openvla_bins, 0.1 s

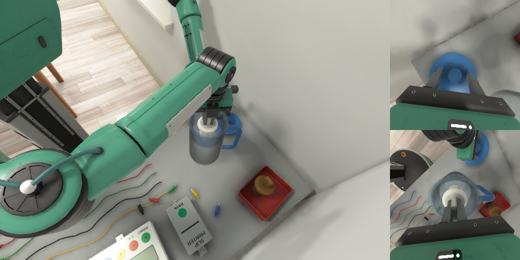R 42 -30 606, -2 53 85, 100 -5 5, 10. L 146 -48 852, 52 54 66, -17 82 -54, 60. Base. Camera 1507, 2 -54 -84

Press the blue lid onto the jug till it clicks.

128 133 136 128 128 128 0 128 128 128 128 128 128 139 128 128 128
